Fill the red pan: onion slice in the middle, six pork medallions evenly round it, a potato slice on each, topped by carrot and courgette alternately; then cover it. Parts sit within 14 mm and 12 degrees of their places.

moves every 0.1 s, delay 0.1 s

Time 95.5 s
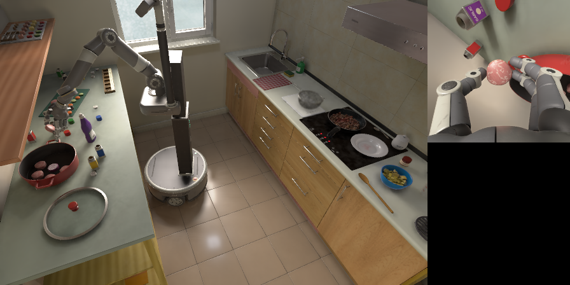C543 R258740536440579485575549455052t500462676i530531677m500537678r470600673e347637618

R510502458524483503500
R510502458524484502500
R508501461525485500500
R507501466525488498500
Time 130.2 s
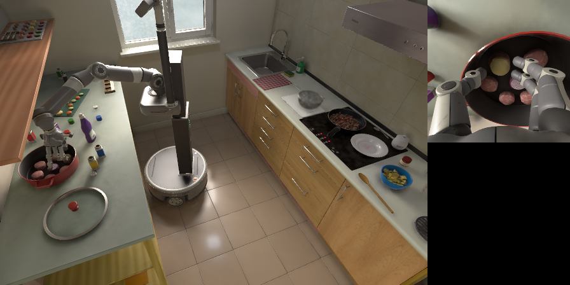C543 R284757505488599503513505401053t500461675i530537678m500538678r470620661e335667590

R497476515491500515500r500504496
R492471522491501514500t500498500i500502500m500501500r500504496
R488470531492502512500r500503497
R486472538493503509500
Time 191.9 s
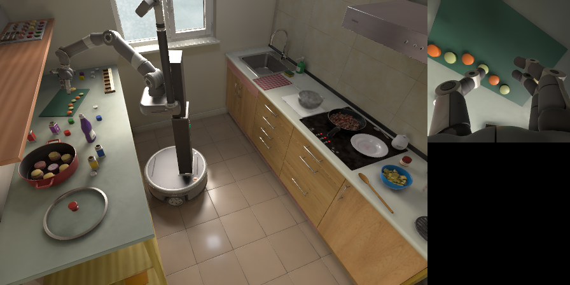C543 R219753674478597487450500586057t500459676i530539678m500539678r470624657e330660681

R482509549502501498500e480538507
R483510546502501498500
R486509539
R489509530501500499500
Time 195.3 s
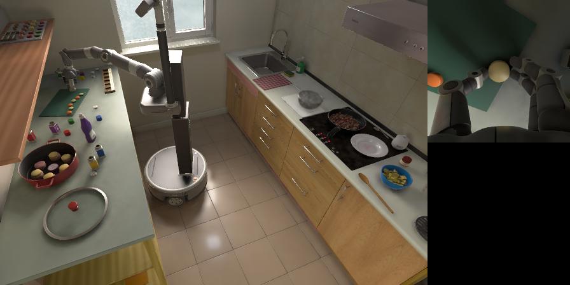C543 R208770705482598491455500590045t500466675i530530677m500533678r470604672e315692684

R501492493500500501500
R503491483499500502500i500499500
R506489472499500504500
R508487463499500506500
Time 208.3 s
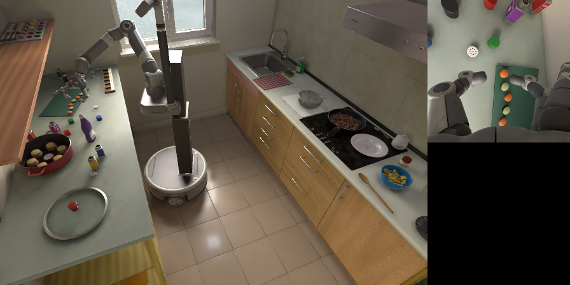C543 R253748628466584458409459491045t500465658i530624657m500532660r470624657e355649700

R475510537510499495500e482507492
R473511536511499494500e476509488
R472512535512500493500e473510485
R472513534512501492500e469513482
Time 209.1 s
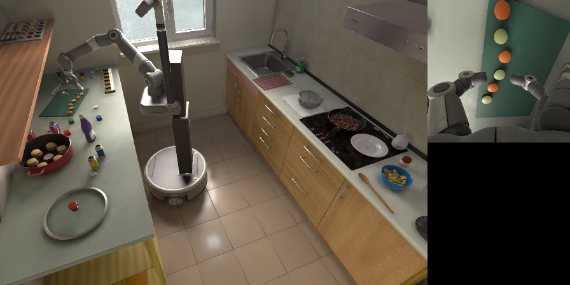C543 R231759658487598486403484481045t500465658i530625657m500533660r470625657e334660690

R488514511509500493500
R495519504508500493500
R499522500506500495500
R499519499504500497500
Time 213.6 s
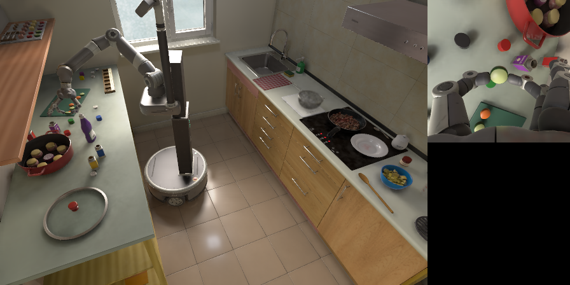C543 R258750588493588453422465448032t500472658i530609669m500527660r470608669e332659685

R516493451498489503500
R513495449498489503500
R510496448498490503500
R507499449497490503500e481512473
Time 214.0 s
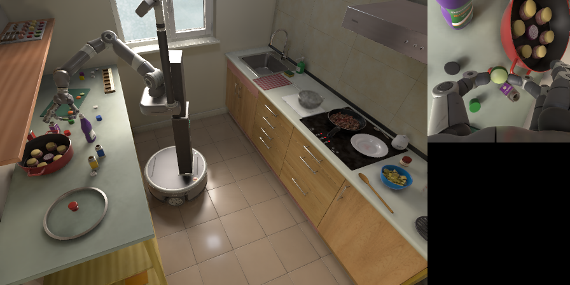C543 R265747565497586450433461437032t500472658i530609668m500527660r470609669e327660676

R504501448497490503500e480517471
R500503448497490503500e480518467
R498505448497490504500e481519464
R496507448497490504500e482522462
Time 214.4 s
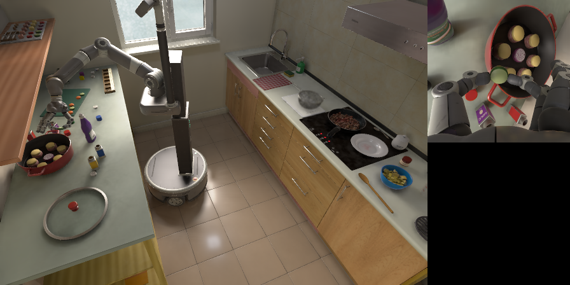C543 R266748542502584446445456429032t500472658i530609668m500527660r470609669e318666662

R493508449497490504500e484525460
R491509449497491505500e487524457
R491509449497491505500e489526453
R491508449498491505500t500502499i500499501m500496498r500499501e493527450
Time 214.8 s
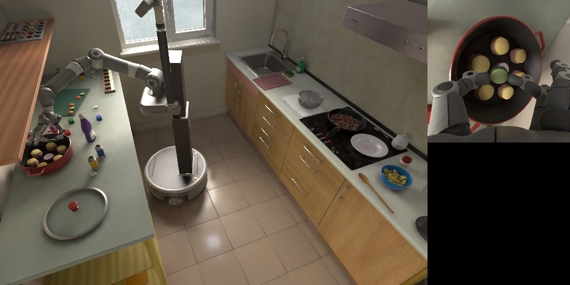C543 R263752519506583444460451423032t500472658i530609668m500527660r470609669e311677643

R490507449499491505500i500497502r500498501
R489504453500492505500m500497499r500497502
R490500460502493505500i500497502
R492494472505495505500
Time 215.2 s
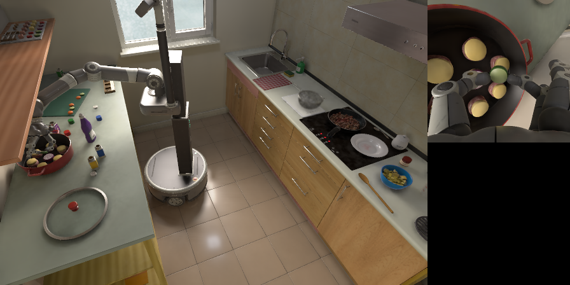C543 R258754496509584446476449418031t500472658i530607670m500526659r470607670e312691612

R494490482507497505500r500499501
R496492490507498504500
R498497495505499503500
Rt500502500i500501499m500498500r500501499
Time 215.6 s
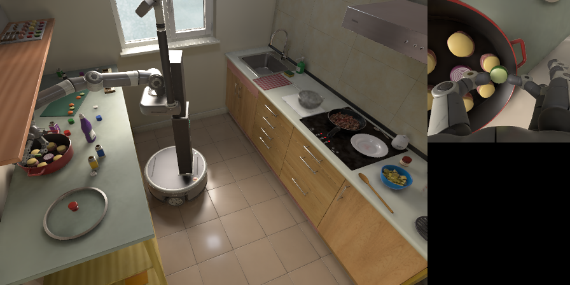C543 R257752490506588454481455412031t500472658i530606671m500526659r470606671e318693597

R499499501501501501500i500503498r500502498
Rr500503498
Ri500503498m500497499r500503498
hold
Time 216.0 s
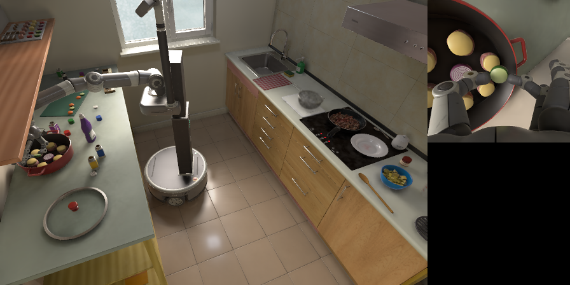C543 R256752490505589455481457412031t500472658i530608669m500526660r470608669e319693594

hold
R500504499
R501510497500500501500
R501517496
R501521497500500501500
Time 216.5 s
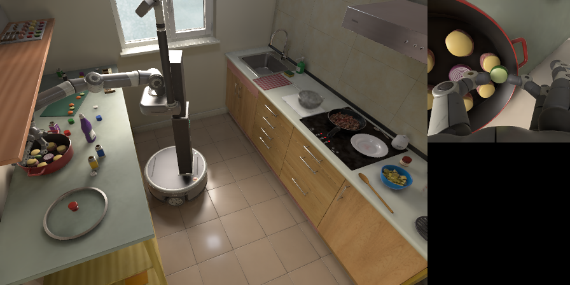C543 R256754490505589455482457412031t500472658i530609668m500526660r470609668e319694594

R500521499500500501500
R500518500
R500513501
R500508501
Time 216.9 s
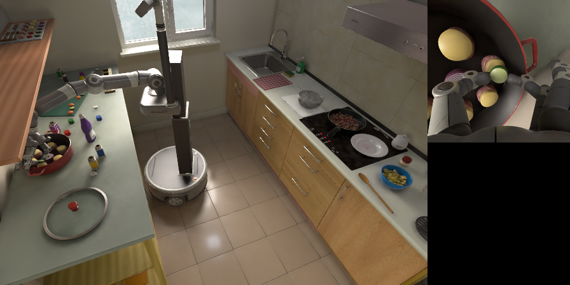C543 R257763489504589455482457412031t500472658i530609668m500526660r470609668e318697595

R499504500
hold
R500501500
hold
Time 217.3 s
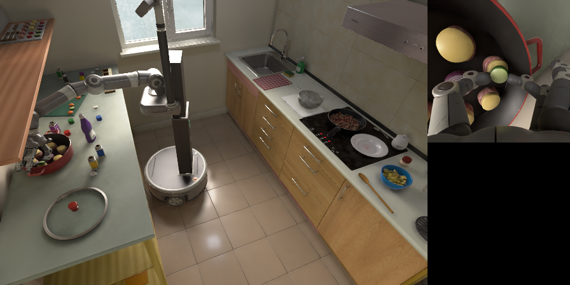C543 R257765489504589455482456412031t500473658i530609668m500526660r470609668e318698595

Ri500501500m500498499r500501500
Rt500501500i500501500m500499500
Rt500499500i500499500m500501500r500499500
Rt500497500i500499500m500502500
Rt500496500m500503500
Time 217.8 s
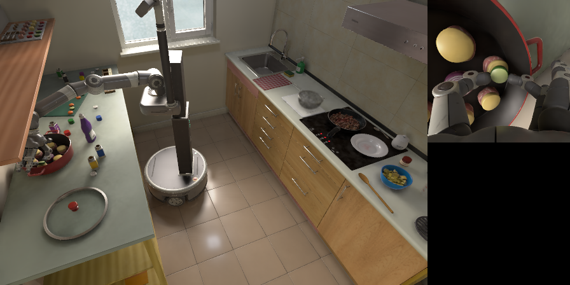C543 R257765489504589455482457412032t500473658i530610668m500527660r470610669e318698595

Rt500494501m500504500
Rm500503500r500501500
Ri500504498r500504498
Rt500498500i500509494r500509494
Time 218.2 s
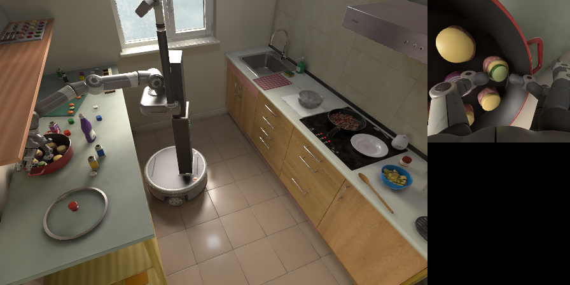C543 R257765489504589455482457412041t500468658i530610668m500532660r470610668e318698595

Ri500510493r500511492
R500499500500499501500i500509493r500510492
R500495500501497503500i500507494r500507494
R501490500502495506500
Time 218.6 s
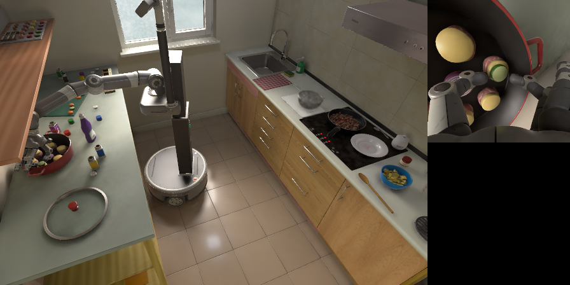C543 R257765489503589455483456412042t500466658i530620661m500532660r470620661e318698595

R505486499503492509500r500503498
R510485497504488511500t500505500i500502499m500496500
R517485493505485514500t500506500m500495500e504479502
R524487489507482517500m500495500
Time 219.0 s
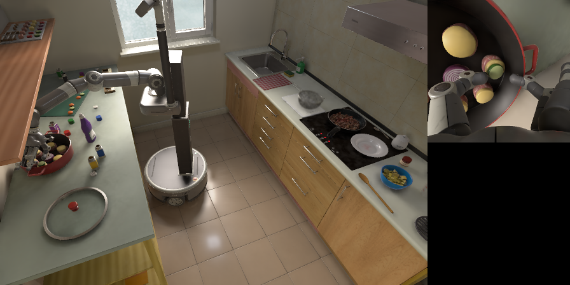C543 R258760488497591459500459409041t500467658i530624657m500531660r470625657e319692596

R528489488508480518500t500501499i500499501m500498499
R530492488509480518500t500501499i500495504m500497498r500496503
R527497489509482516500t500498500i500499500m500499500r500499500
R521502491508485513500t500500499i500497503m500496499r500497502
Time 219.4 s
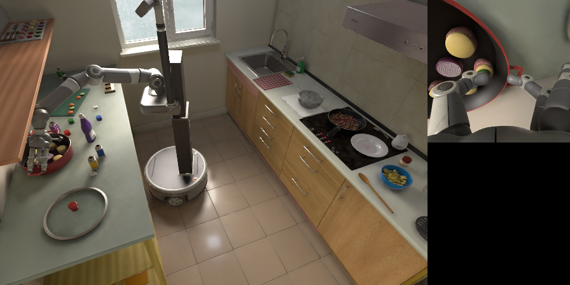C543 R271755483482593468540477411031t500471657i530622659m500526659r470622659e325679594

R513510494508487511500t500501500i500503497m500500501r500503498
R505516498508488510500i500501500m500498500r500501500
R502516499506490508500t500501501i500501499m500501501r500502498
R501512500504493505500i500503497
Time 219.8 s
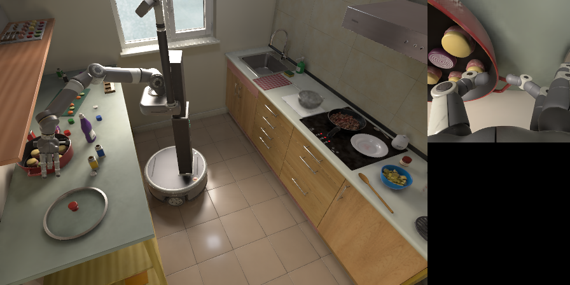C543 R276759481473593474557494418030t500472657i530622659m500525659r470624657e328678590

R501506501502497503500i500502498r500501499
Rr500503497
Rr500503497
Rr500504496
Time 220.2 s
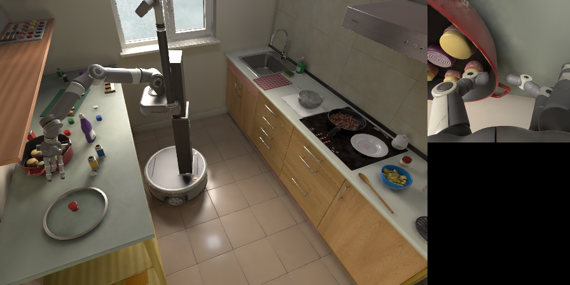C543 R276763481469592476563500422030t500472658i530624657m500525660r470621660e329678589

Rt500505500m500496500r500504496
Rm500495500
Rt500505500m500495500r500504496
Rt500504500m500495500
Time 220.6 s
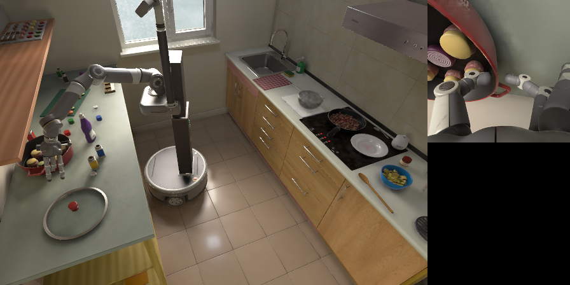C543 R276762481469592476563500422023t500476658i530624657m500522660r470620661e329678589

Rm500495500
Rt500503500m500495500
Rt500504500m500495500
Rt500504500m500495500
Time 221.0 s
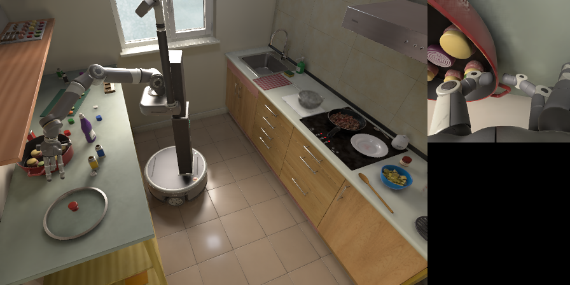C543 R276763481469592476563500422014t500479658i530624657m500516660r470620661e329678589

Rt500504499m500495500
Rt500501499m500495500
Rt500499499m500495500
Rt500501499m500499499
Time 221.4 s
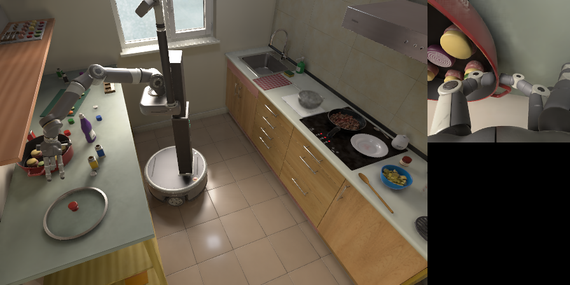C543 R276763481469592476563500422005t500482658i530624657m500510660r470620661e329678589

Rt500504498i500497503m500496497r500503497
Rt500507496i500493506m500492494r500499501
Rt500509495i500493506m500489493r500495504
Ri500492506r500494505
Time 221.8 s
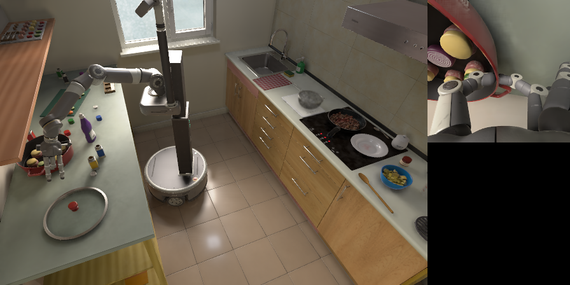C543 R276763481469592476563500422000t500483657i530620661m500506658r470618663e329678589

Rt500509496i500492506m500490495r500493505
Ri500492506r500494504
Ri500492505r500496503
Ri500492505
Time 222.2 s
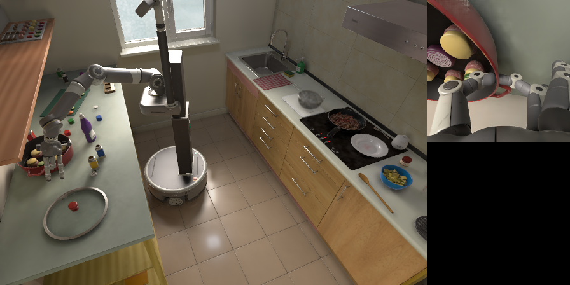C543 R276763481469592476563500422000t500484657i530611668m500506658r470607671e329678589

Ri500493504m500489494r500502499
Ri500492504
hold
R502500497i500494503
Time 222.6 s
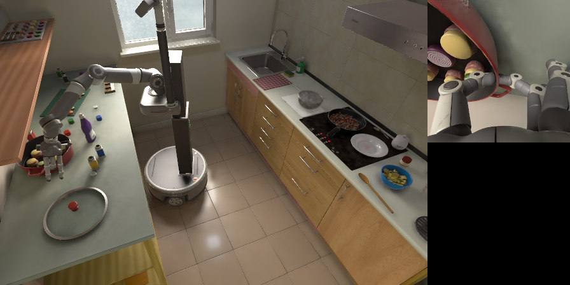C543 R276763481469592476563500422000t500484657i530601673m500506658r470608670e329678589

R505500494i500494503
R509500489
R513500484
R518500478
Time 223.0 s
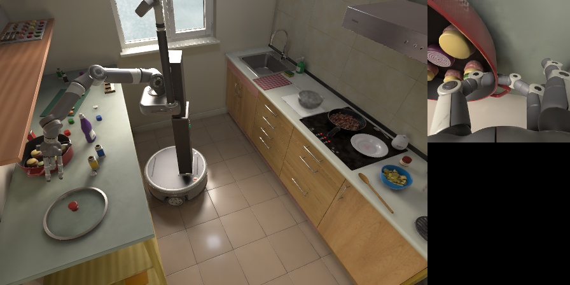C543 R276762480469592476562501422000t500481658i530595676m500504658r470608670e330679588

R523501473t500512494
R524501474
R522500478e511510483
R519500479
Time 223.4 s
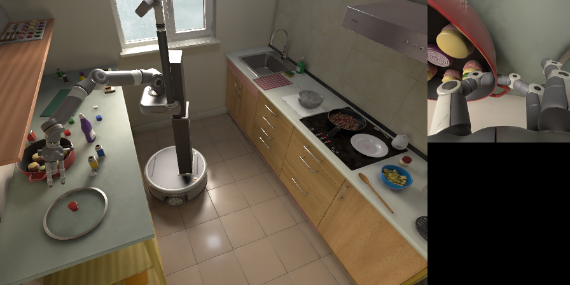C543 R285762470469592476563501422000t500481658i530595676m500503658r470608670e335682579

R517500480
R517500481
R516500483
R514500486
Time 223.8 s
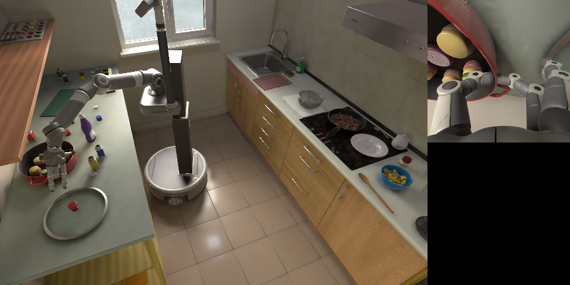C543 R290762463469592476562500422000t500481658i530595676m500503658r470608670e340686573

R510500490
R507500494
hold
hold
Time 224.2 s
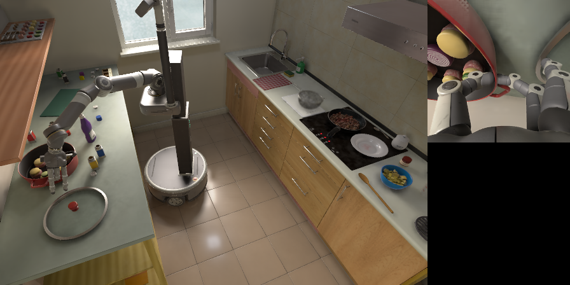C543 R291762461469592476562500422000t500481658i530595676m500504658r470608670e341687571

R503500499t500509496m500494495
R501500501t500503499m500498499
R500500502t500499500m500501500
R499499503t500497500m500501500
R499492503499500500500t500496500m500502500
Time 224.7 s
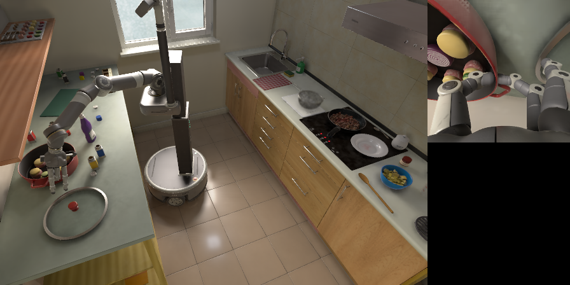C543 R291762461469592476563500422001t500481658i530595676m500505659r470608670e341687572

R499485502498500500500t500495500m500503499
R497481504496500501500t500489500i500515492m500517500r500508494
R495482508495500502500t500492500i500519489m500520500
R490487518494499502500t500497499i500519489m500514501r500509493
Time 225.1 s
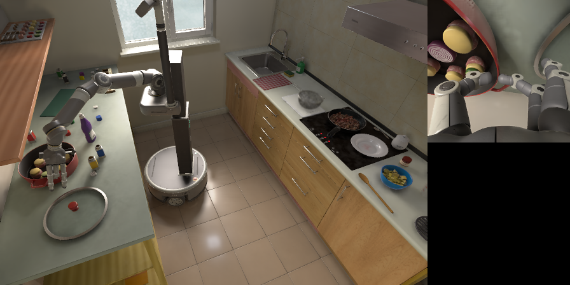C543 R291757462469591473563498422013t500476658i530598675m500511659r470609669e339682575

R485490528495499501500i500515489m500505501r500510492
R478492539496499500500t500502500i500511491r500508493e476479544
R474494544497499500500i500505496r500506495
R472495546497499500500i500503497
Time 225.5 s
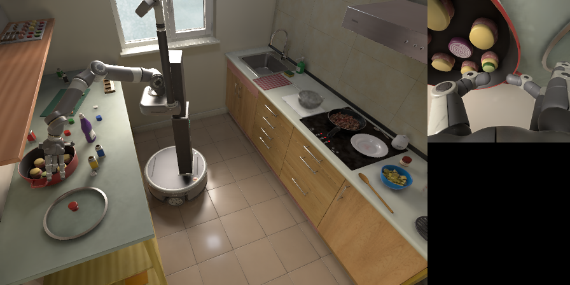C543 R284752473467588466564494423030t500472657i530618663m500525660r470622659e331671591

R473495547498499499500t500496500i500505496m500504500r500504496
R475496548t500493500i500504496m500507500r500502498
R477497548e490489540
R478497548502500500500i500502498r500503497e492491539
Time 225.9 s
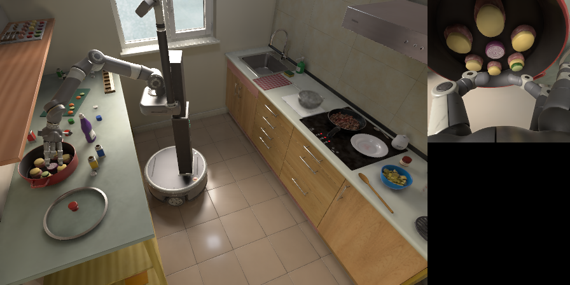C543 R271750497467587462565491424037t500469658i530623658m500529660r470622659e323662615

R479498549
R480498549503500500500
R482498550503500500500
R483498550504501500500
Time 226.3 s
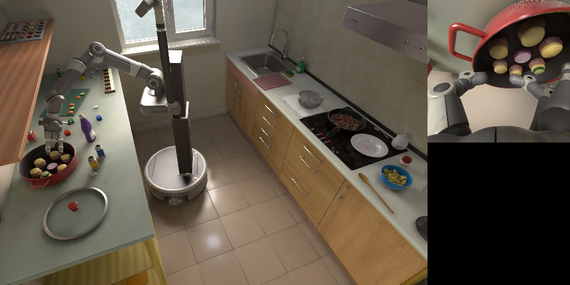C543 R262749519467588465565494424042t500466658i530624657m500532660r470622659e323658632

R483498550504501500500e503492530
R484499550504501500500e503493531
R485500551504501501500e505493529
R486501551505500501500e507493528
